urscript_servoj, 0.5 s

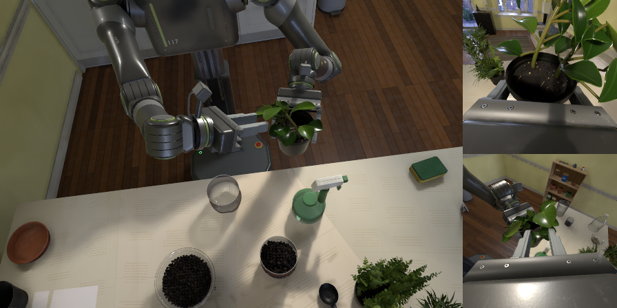R joints 82 -5 46 78 -101 104, 593 158 491, -34 83 -44, 83 48 27, 32. L joints 14 34 135 31 -69 -164, 547 252 349, 90 -28 -32, -30 -95 0, 92. Torso joints 916. Camera 1001 141 1052, -52 -6 -85, 8 99 -12
servoj([1.4255, -0.0852, 0.8088, 1.3692, -1.7556, 1.8162]) # right
rq_move(181) # right
servoj([0.2515, 0.5980, 2.3616, 0.5446, -1.2052, -2.8566]) # left
rq_move(42) # left
set_torso([0.916])

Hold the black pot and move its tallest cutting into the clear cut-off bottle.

servoj([1.4363, -0.0891, 0.7966, 1.3713, -1.7500, 1.8031]) # right
servoj([0.2582, 0.5952, 2.3637, 0.5561, -1.2026, -2.8605]) # left
rq_move(47) # left
